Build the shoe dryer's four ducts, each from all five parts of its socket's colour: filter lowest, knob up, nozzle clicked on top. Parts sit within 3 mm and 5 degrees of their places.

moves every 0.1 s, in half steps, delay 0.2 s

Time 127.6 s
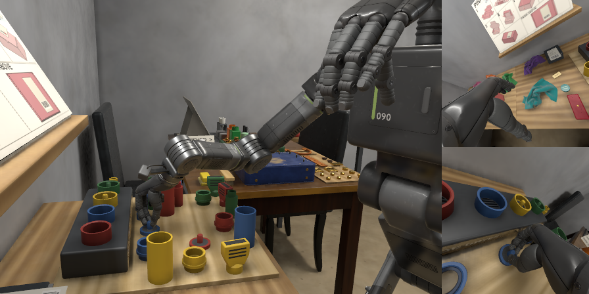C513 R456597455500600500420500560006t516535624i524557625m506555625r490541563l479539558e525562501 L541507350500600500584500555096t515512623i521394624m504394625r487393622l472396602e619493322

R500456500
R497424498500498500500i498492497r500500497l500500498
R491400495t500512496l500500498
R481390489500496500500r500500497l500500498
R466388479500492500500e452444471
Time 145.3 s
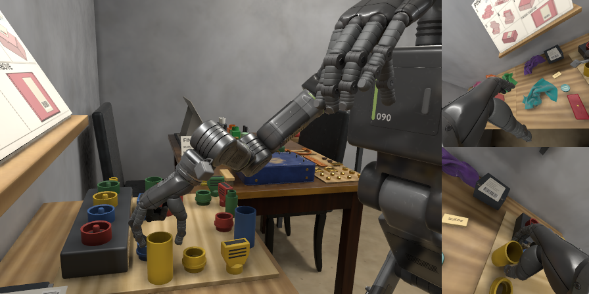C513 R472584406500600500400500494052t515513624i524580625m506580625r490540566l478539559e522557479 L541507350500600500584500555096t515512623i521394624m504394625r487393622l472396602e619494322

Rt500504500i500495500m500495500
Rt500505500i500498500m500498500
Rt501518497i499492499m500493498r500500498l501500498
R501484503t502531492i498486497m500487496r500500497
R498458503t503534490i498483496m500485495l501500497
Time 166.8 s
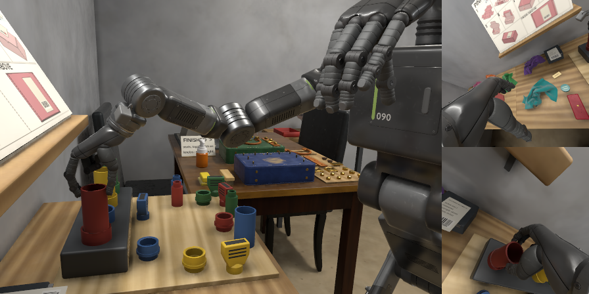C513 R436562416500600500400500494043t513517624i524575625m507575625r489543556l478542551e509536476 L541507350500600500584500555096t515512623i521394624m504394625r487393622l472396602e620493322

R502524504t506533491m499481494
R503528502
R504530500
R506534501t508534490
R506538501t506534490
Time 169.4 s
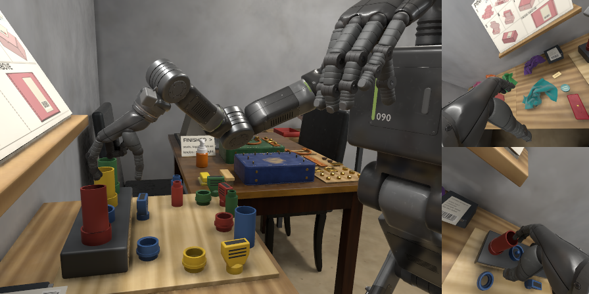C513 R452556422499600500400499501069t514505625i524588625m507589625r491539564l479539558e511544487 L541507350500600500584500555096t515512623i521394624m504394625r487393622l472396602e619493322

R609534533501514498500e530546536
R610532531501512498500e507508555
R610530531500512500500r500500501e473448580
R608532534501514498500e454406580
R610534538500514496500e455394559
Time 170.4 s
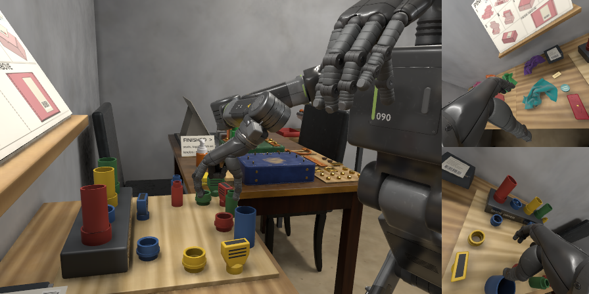C513 R505572438499600499403499524067t515506624i523588625m506588625r490540566l479539559e505526506 L541507350500600500584500555096t515512623i521394624m504394625r487393622l472396602e619494322

R543524514e494488483
R522514506501502498500e498498487
R510504503
hold
hold
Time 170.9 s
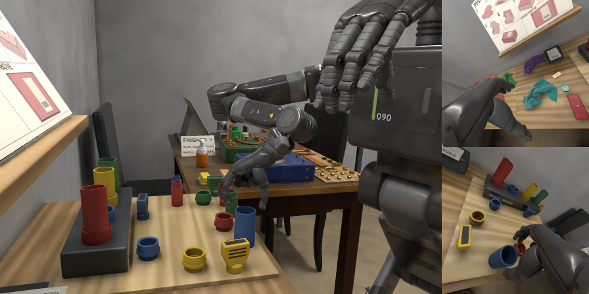C513 R517578442499600500404499528067t515506624i523588625m506588625r490540566l479539559e504523502 L541507350500600500584500555096t515512623i521394624m504394625r487393622l472396602e619493322

hold
R503514499t500505500i500493500m500495500e498496496
R501528498e496490491
R500530500m500495500e497490489
R501522503t500504500i500494500m500495500e498492496
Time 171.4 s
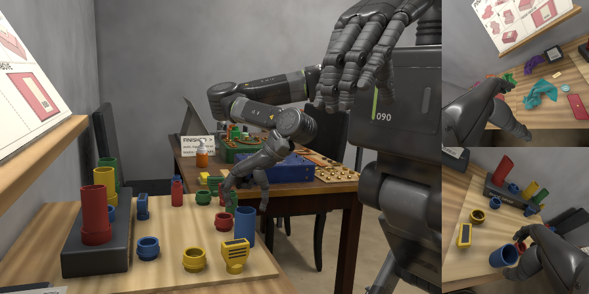C513 R517581442500600500404500528060t515509624i523583625m506585625r490540566l479539559e503522502 L541507350500600500584500555096t515512623i521394624m504394625r487393622l472396602e619494322

R502512501t500504500m500495500
Rt500504500i500495500m500495500
R502498501t500504500i500496500m500495500
Rt500504500i500499500m500495500
Rt500499500i500501500m500495500
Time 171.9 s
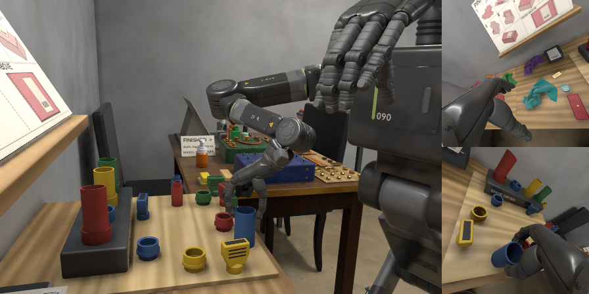C513 R517584442499600500404499528049t515513624i524577625m506578625r490540566l479539559e503521501 L541507350500600500584500555096t515512623i521394624m504394625r487393622l472396602e619493322

Rt500501500i500500501m500501500
Rt501514498i500494499m500495498r500500498l500500499
R493490500t502528494i499487498m500489497r500500497l500500497
R474476501500502500500t503535490i498483496m500484495l501500497e496476514
R448460501500504500500t503533491r500500497e493446524
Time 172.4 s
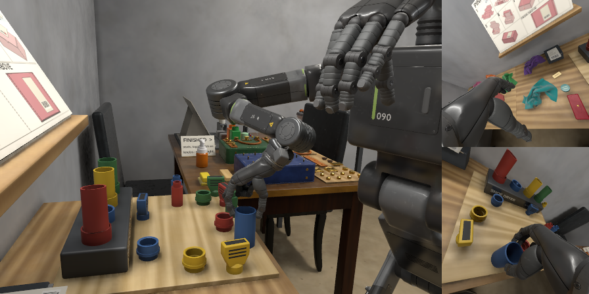C513 R516583442500600500404500528045t515516624i524576625m506576625r490540565l479539558e503521501 L541507350500600500584500555096t515512623i521394624m504394625r487393622l472396602e619493322

R424450503500506500500t503534491i498481496m499482495r500500497l501501498e495436532
R406446504500508500500l501501498e500446539
R399446505500508500500t502534490r500500497l500500498e503460537
R397448504500508500500l500500498e504466528
R396446503500508500500r500501497l500500498e503468518
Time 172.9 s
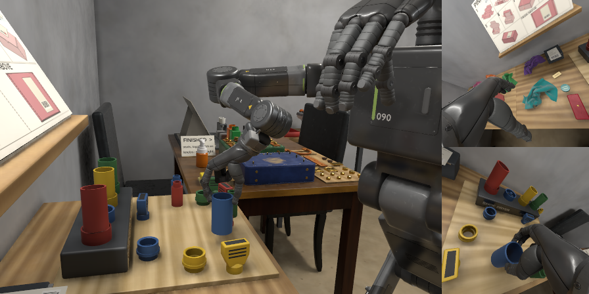C513 R498573442500600500406500533044t515516624i524575625m506574625r490540561l479540555e503509508 L541507350500600500584500555096t515512623i521394624m504394625r487393622l472396602e619494322

R396446503500508500500e502472515
R396448503499508502500r500501498l500501498e501476503
R395446504499508502500
R397448504499508502500
R396448503499508502500r500501499l500501499
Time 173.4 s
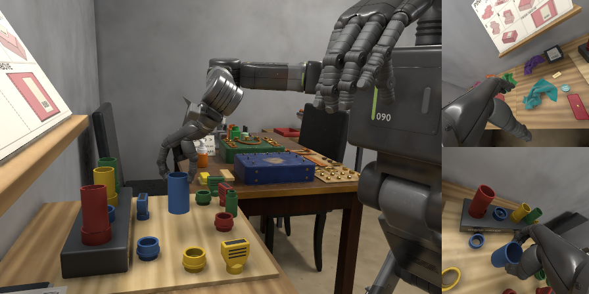C513 R471560443501600500408501540044t515516624i524575625m506575625r490541557l478541552e503502511 L541507350500600500583500555096t515512623i521394624m504394625r487393622l472396602e619494322

R393454499501510503500
R392468494501514503500
R388486489499520502500r499501499
R399508486499524502500
R418532486502522501500
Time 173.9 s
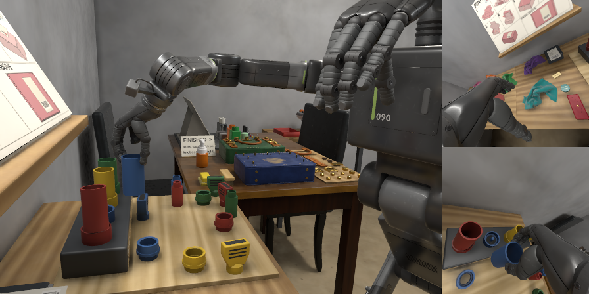C513 R443551442501600500413501549044t515516624i524575625m506575625r490542556l478542551e502500500 L541507350500600500583500555096t515512623i521394624m504394625r487393622l472396602e619494322

R443542489501516503500
R473542495501510503500
R492528498
R501514498
R503502499
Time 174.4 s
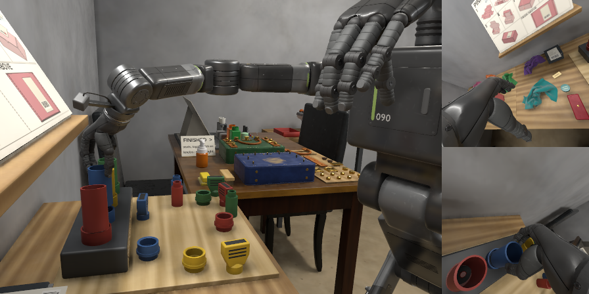C513 R430560440500600500420500560044t515516624i524575625m506575625r490542556l478542551e501505486 L541507350500600500584500555096t515512623i521394624m504394625r487393622l472396602e619494322

hold
hold
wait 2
R501498503
R500500504
hold
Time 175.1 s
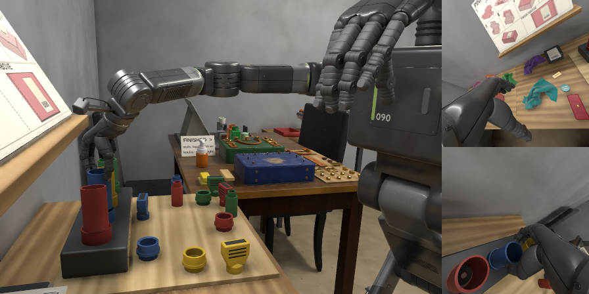C513 R430560440500600500420500560044t515516624i524575625m506575625r490542556l478542551e501505486 L541507350500600500584500555096t515512623i521394624m504394625r487393622l472396602e619494322

R502500501
R503502499
R503508499
R502510501
R502510501
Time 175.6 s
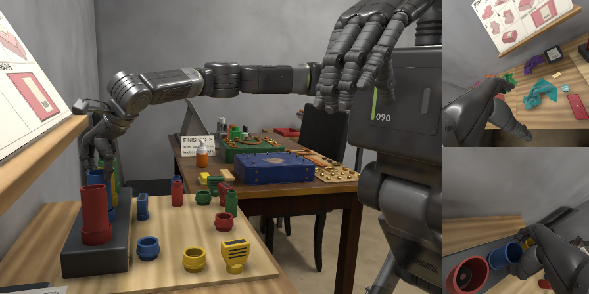C513 R430562440500600500420500560044t515516624i524575625m506575625r490542556l478542551e501506486 L541507350500600500584500555096t515512623i521394624m504394625r487393622l472396602e619494322

R503508502
R503512502
R502514501
R502516501
R503518502
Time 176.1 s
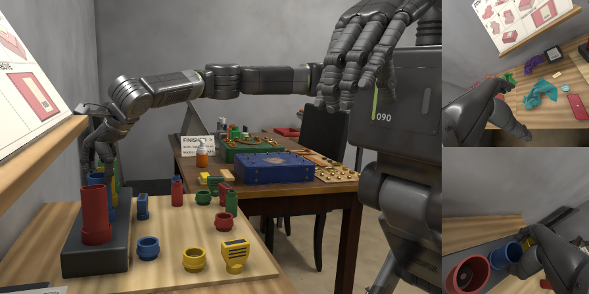C513 R430563440499600500420500560043t515516624i524575625m506575625r490542556l478542551e501507486 L541507350500600500584500555096t515512623i521394624m504394625r487393622l472396602e619494322

R502522504
R502524504
R502526504
R502526504
R502528504t501535490r500501500
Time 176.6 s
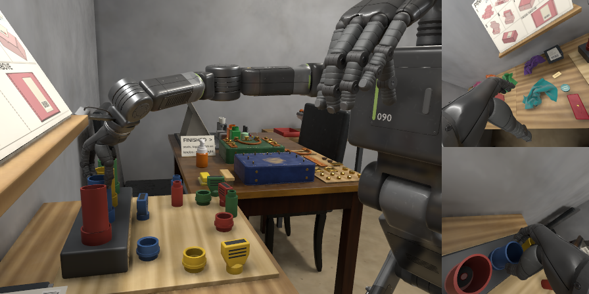C513 R430565440499600500420499560043t515516624i524575625m506574625r490542556l478542551e501508485 L542507350500600500584500555096t515512623i521394624m504394625r487393622l472396602e619494322

R504526505
R504526505
hold
Rt504535490m500484495
hold
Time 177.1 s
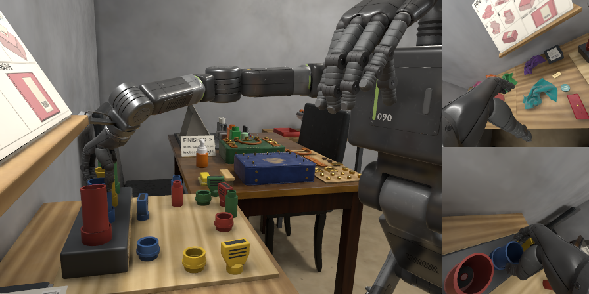C513 R430567440499600500420499560043t514516624i524575625m506574625r490543556l478542551e501509485 L542507350500600500584500555096t515512623i521394624m504394625r487393622l472396602e619494322

hold
R503514502t501518497i499491499m500492498
R502506501t499500500i500499500m500499500
R502502501t500499500i500501500m500501500e501492498
R502500501t500499500i500502500m500501500
R503494499t500499500i500502500m500502500
R504490500t500499500i500503500m500503500
R503472502t501493500i500508500m500509500r500499502l500499503
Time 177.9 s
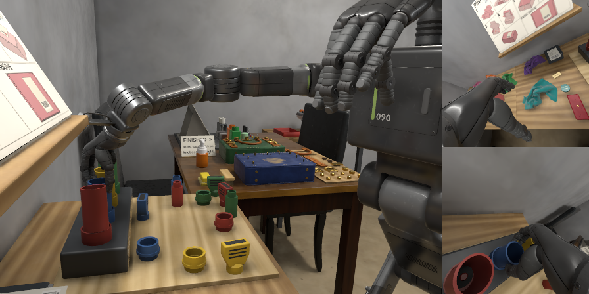C513 R430567440500600500420500560048t514513624i524577625m506576625r490543556l478542551e501508485 L541507350500600500584500555096t515512623i521394624m504394625r487393622l472396602e619494322

R505450503t501492500i500509500m500510500r500498506
R516426508500504500500t501495500i500506500m500507500r500499505l501498506
R534424513500508500500r500499503l500499504
R562462525500516500500r500500502l500500503
R584510532500522500500r500500502l500500502e501502557
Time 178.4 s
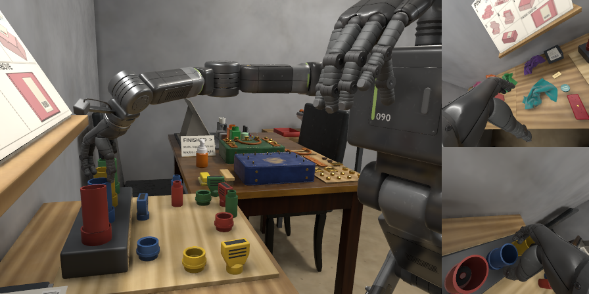C513 R432557440500600500421500561065t515507624i524586625m506586625r490541561l478540555e501503489 L541507350500600500584500555096t515512623i521394624m504394625r487393622l472396602e619493322

R589552523500526500500r500500503e501520540
R581572504501528498500e500530507
R567584477501530498500r500500502l501500501
R556586454501530498500
R544584435500530500500r500499501
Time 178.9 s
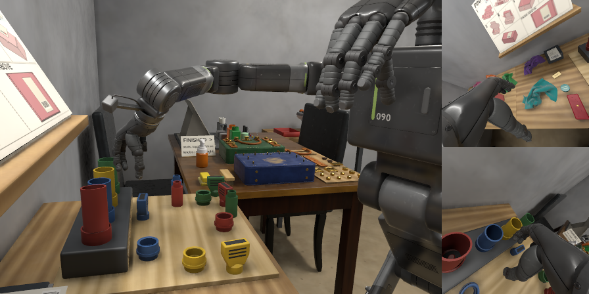C513 R450564445499600500434500575064t515507624i524586625m506586625r490541564l478540558e501507495 L541507351500600500584500555096t515512623i521394624m504394625r487393622l472396602e619494322

R535580430500530500500r500499501l500499501
R529572436500528500500
R523564446498522499500
R516550461498516499500
R512536477500510500500
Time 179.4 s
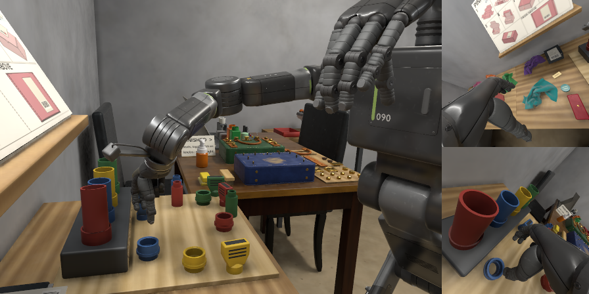C513 R459584430500600501455499589064t515507624i524586625m506586625r490540566l478539560e505520474 L541507350500600500584500555096t515512623i521394624m504394625r487393622l472396602e619494322

R506518490
hold
hold
hold
hold
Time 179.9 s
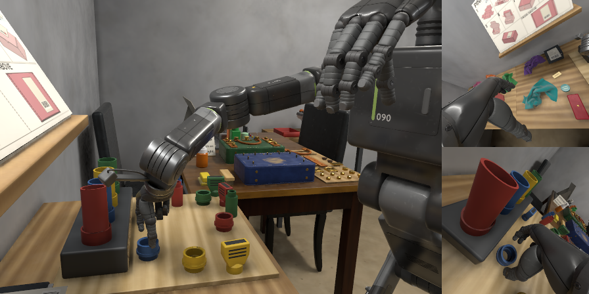C513 R461591425500600500461500592064t515507624i524586625m506586625r490540566l478539560e507523469 L541507350500600500584500555096t515512623i521394624m504394625r487393622l472396602e619494322

R501510503t500503500i500497500m501497501e503500495
R499522502t500505500i500495500m501495501e507508492
R502526501t500505500i500495500e506510490
R502520501t500505500i500495500m500495500
R502508501t500504500i500495500m500494500
Rt500504500i500495500
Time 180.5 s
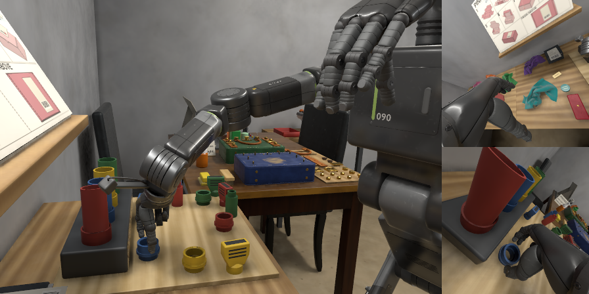C513 R461595425500600500460500592054t515512624i524581625m507581626r490540566l478539560e508524468 L541507350500600500583500555096t515512623i521394624m504394625r487393622l472396602e619494322

R502498501t500504500i500495500m500494500
Rt500504500i500495500m500494500
Rt500504500i500495500m500494500
Rt500501500i500499500m500499499
Rt501512498i499496499m499495498r500500499l501501499
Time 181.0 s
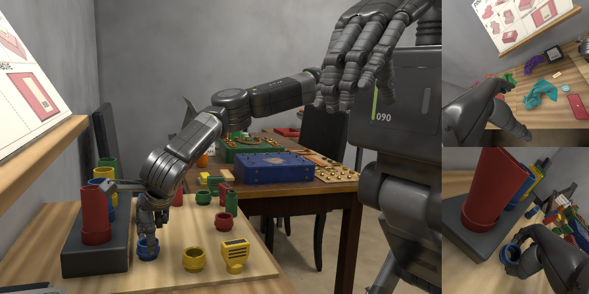C513 R461596425500600500460500592044t515515625i524574625m507574626r490540566l478539560e508525467 L541507350500600500584500555096t515512623i521394624m504394625r487393622l472396602e619493322

R500486507t502523495i499491498m499490496r500500497l501500497
R499466518500496500500t502530493i498487497m499486496
R494438534499494502500t502528493i499486497r500500497l501500497
R489420549499492502500t502529493i499484497m500485496r500500497l501501497
R487410560500490500500
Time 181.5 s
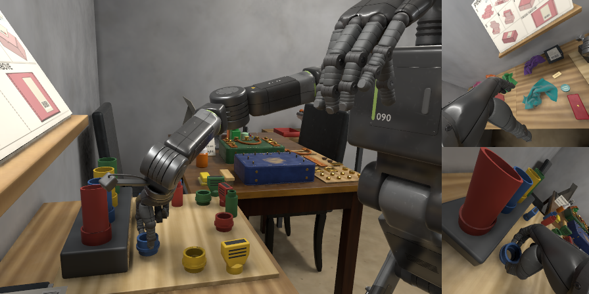C513 R460590428500600500458500591040t516518624i523574625m506573625r490540563l479539557e505522473 L541507350500600500584500555096t515512623i521394624m504394625r487393622l472396602e619494322

R486404566499488497500m500485495r500500497l500500498e482446580
R484400565499488497500r500501497l500500498e488442579
R481400563500486500500e493444570
R468404549502480501500e497450552
R446404531500474500500t501530492i498486496r500501498l500501498
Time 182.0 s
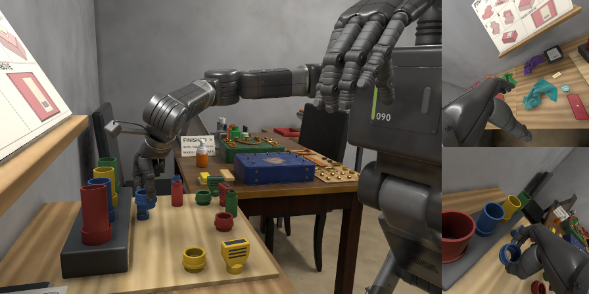C513 R456567443500600500449500586040t515517624i524573625m506572625r490540559l479540553e501509492 L541507350500600500584500555096t515512623i521394624m504394625r487393622l472396602e619494322

R430418504500466500500
R414432481500462500500
R415460467502462501500i498486497r499501499l500501499
R421492464502466501500
R442518472499474502500
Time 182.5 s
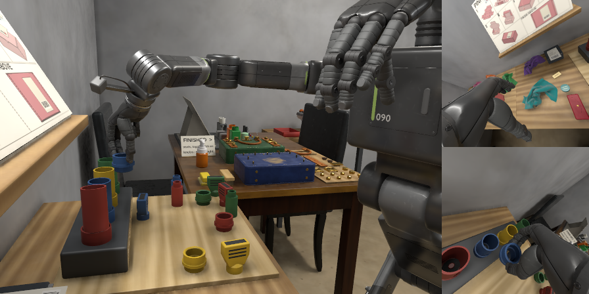C513 R438549444501600500428501569040t514517624i524573625m506572625r490541557l478541551e501500492 L541507350500600500584500555096t515512623i521394624m504394625r487393622l472396602e619494322

R470532484499486502500
R490528494
R501516498
Re500496496
hold
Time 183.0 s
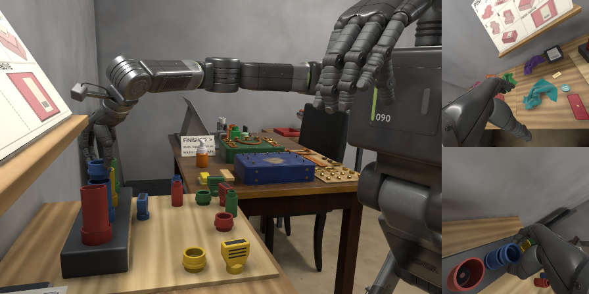C513 R430554440500600500420500560040t514517624i524573625m506573625r490542556l478542551e501503486 L541507350500600500584500555096t515512623i521394624m504394625r487393622l472396602e619494322

hold
Rt503530492r500501499
R502498501
hold
R499500502
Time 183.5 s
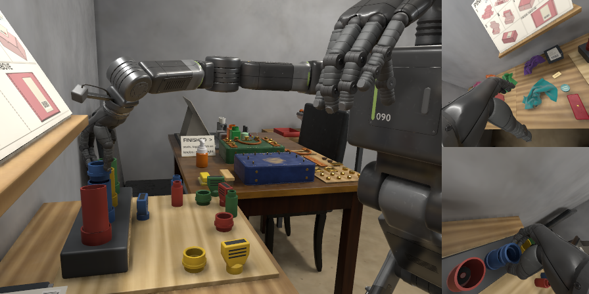C513 R430554440500600500420500560040t514517624i524573625m506573625r490543556l478542551e501502486 L541507350500600500584500555096t515512623i521394624m504394625r487393622l472396602e619493322

R499504502
R500506500
R502508501
R502508501
R503508502
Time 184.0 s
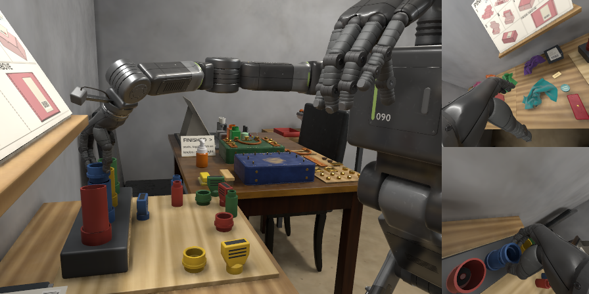C513 R430556439500600500420500560040t515518624i524573625m506573625r490543556l478542551e501503485 L541507350500600500584500555096t515512623i521394624m504394625r487393622l472396602e619493322

R503508502
R503508502
R503508502
R503508502
R503506502
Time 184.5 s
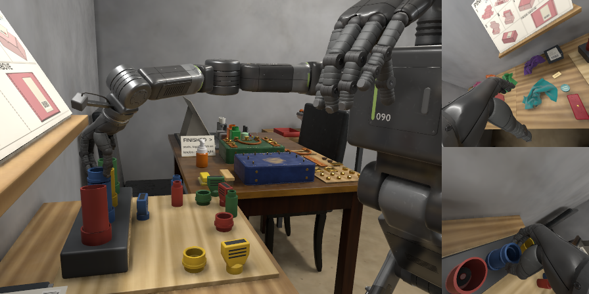C513 R430559440500600500420500560040t515518624i524573625m506573625r490543556l478542551e501504486 L541507350500600500584500555096t515512623i521394624m504394625r487393622l472396602e619493322

R502504501
R502502501500498500500
hold
hold
hold
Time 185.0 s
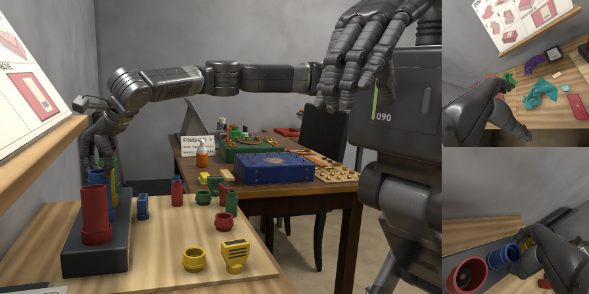C513 R430559440500600500420500560040t515518624i524573625m506573625r490543556l478542551e501505486 L541507350500600500584500555096t515512623i521394624m504394625r487393622l472396602e619493322

Rt502515497i499493498m500493498
R502500501t500501500i500499500m500499500
R502498501t500499500i500501500m500501500
Rt500499500i500502500m500502500
Rt500499500i500502500m500502500
R504494500t500498500i500503500m500503500
R504474500t500493500i500508500m500508500r500499504l500499503
R510450503t500492500i500510500m500511500r500499503
R534442509r500498507l501498506
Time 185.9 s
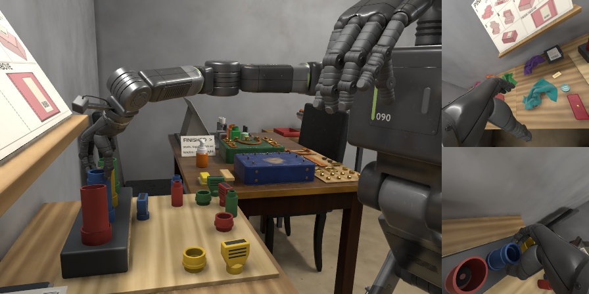C513 R430559440500600500420500559047t515514624i524577625m506576626r490543556l478542551e501504486 L541507350500600500584500555096t515512623i521394624m504394625r487393622l472396602e619493322

R561456518t500497500r500499504l501499503
R585492525e502488571
R596528530r500500502l500500502
R601552530t500501500r500500502
R599556529r500500502
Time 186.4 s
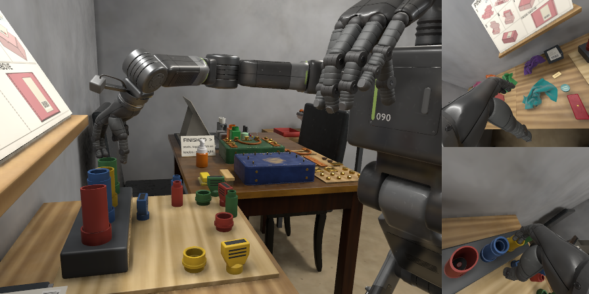C513 R442551443499600500420500559064t515507624i524586625m506586626r490541562l479540556e501501500 L541507350500600500584500555096t515512623i521394624m504394625r487393622l472396602e620493322

R600556527r500500502l500500502
R602556528r500500502
R602556528l501500501e510520538
R601556530l501500501e510518534
R601554530
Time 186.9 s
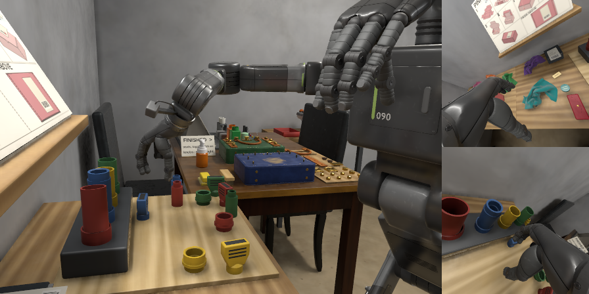C513 R466565451499600500420500559064t515507624i524586625m506586626r490541565l478539559e504507513 L541507350500600500584500555096t515512623i521394624m504394625r487393622l472396602e620493322

R600554527
R600556527
R598556526
R588554525e505528503
R574550521
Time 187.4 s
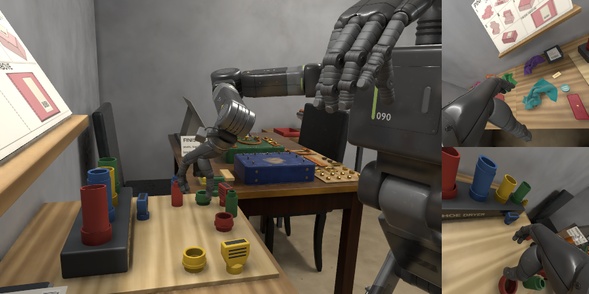C513 R491579458500600500420500559064t515507624i524586625m506586626r490541566l479539560e506514519 L541507350500600500584500555096t515512623i521394624m504394625r487393622l472396602e619493322

R550542514
R530534509
R512520503
hold
hold
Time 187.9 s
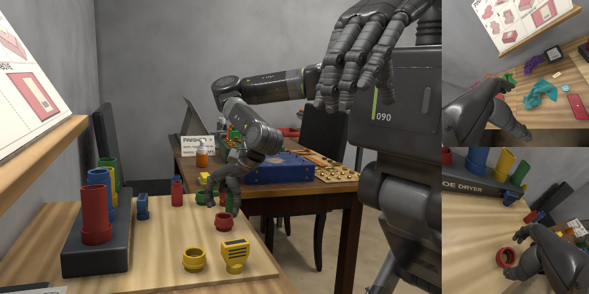C513 R504590462500600500420500559064t515507624i524586625m506586626r490541566l479539560e507520519 L541507350500600500584500555096t515512623i521394624m504394625r487393622l472396602e619494322

hold
hold
R502510501t500503500i500497500m500497500
R502522501t500505500i500495500m500495500
R502526501i500495500m500495500
R502520501t500505500i500495500m500495500
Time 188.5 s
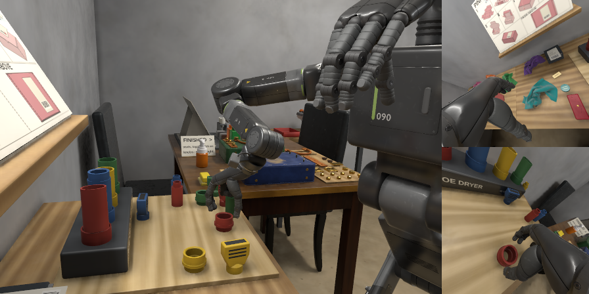C513 R504593462500600500420500560059t515509624i524583625m506584626r490541566l479539560e507521518 L541507350500600500584500555096t515512623i521394624m504394625r487393622l472396602e619494322

Rt500504500i500495500m500495500
Rt500504500i500495500m500495500
R503498499t500504500i500495500m500494500
Rt500504500i500495500m500494500
Rt500504500i500495500m500494500
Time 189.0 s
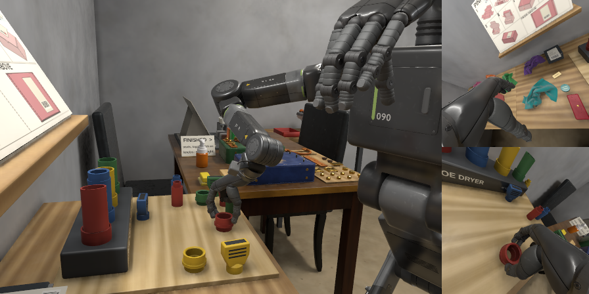C513 R504596462500600500420500559046t515515624i524576625m506576626r490541566l479539560e507522518 L541507350500600500584500555096t515512623i521394624m504394625r487393622l472396602e619494322

Rt500504500i499498500m500498499
Rt501516498i499494499m500494498r500500498l500500498
R497486498t502527494i498489498m500489496r500500497
R490464494500498500500t503529492i499487497m499487495l501500497
R473442484500492500500t503530492i499484496m499484495r500500497e495468501
R451430468500484500500r500500497l501501498e491456499
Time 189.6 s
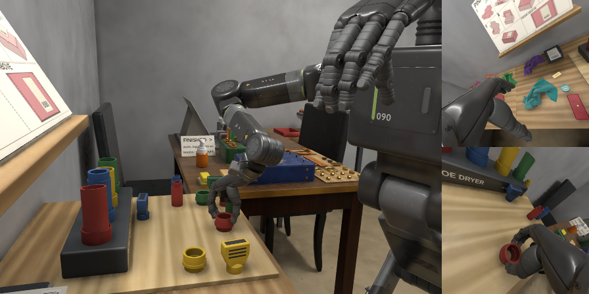C513 R504594462500600500420500559041t515518624i524574626m506574625r490541564l479539558e507521518 L541507350500600500584500555096t515512623i521394624m504394625r487393622l472396602e619494322

R432430454500480500500t502529492l500500498e489456487
R418434446500476500500r500500497l500500498e490460482
R415440444500474500500l500500498e491466480
R412438445499474502500e492470479
R414438446499474502500r500501497l500501498e492470479
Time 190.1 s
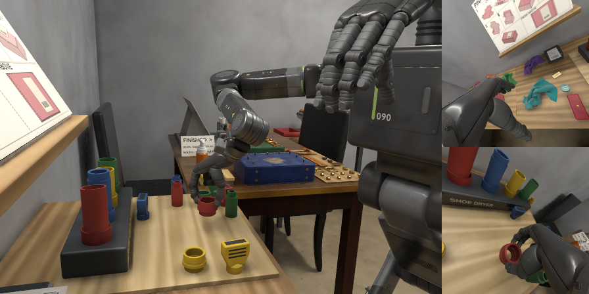C513 R489579452501600500411500546040t515518624i524573625m506573625r490540560l479540555e505511515 L541507350500600500583500555096t515512623i521394624m504394625r487393622l472396602e619493322

R414440446499474502500e491472472
R414440446499474502500e491472464
R415440444499474502500r500501499l500501498
R415440444499474502500
R412438445499474502500
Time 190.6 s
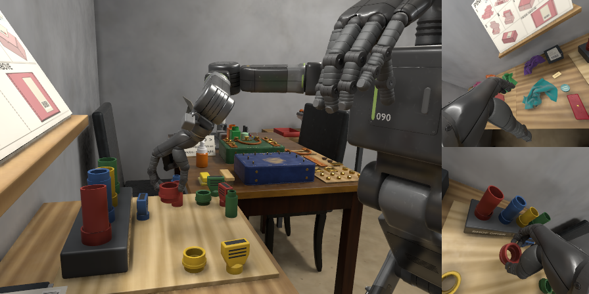C513 R467564438501600500403501526040t515518624i524573625m506573625r490541557l478541552e502504508 L541507350500600500584500555096t515512623i521394624m504394625r487393622l472396602e619494322

R412440445499474502500r499501499
R412440445499474502500e495476439
R420458447499476502500
R428484452499478502500
R446514465499484502500
